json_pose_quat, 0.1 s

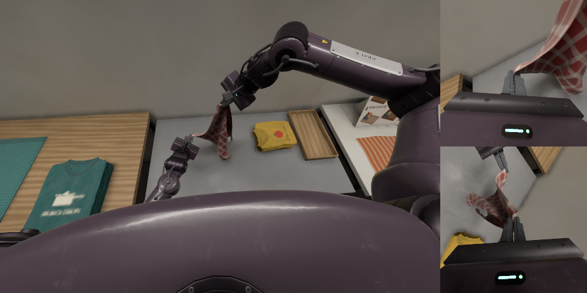R 526 -64 1197, 35 41 -84, 63 57 53, 3. L 512 100 992, 87 -18 -46, -38 -84 -39, 2. Base. Head -6 62. Camera 119 -7 1614, 47 -5 -88, -10 -100 0
{"right": {"position": [0.526, -0.064, 1.197], "rotation": [0.083, 0.381, 0.881, 0.267], "gripper": 0.003}, "left": {"position": [0.512, 0.100, 0.992], "rotation": [0.064, -0.809, 0.275, -0.515], "gripper": 0.002}, "base": [0.000, 0.000, 0.000], "head": [-0.098, 1.080]}

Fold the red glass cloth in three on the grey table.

{"right": {"position": [0.536, -0.070, 1.204], "rotation": [0.076, 0.403, 0.865, 0.288], "gripper": 0.005}, "left": {"position": [0.523, 0.113, 1.017], "rotation": [0.075, -0.797, 0.328, -0.501], "gripper": 0.000}}
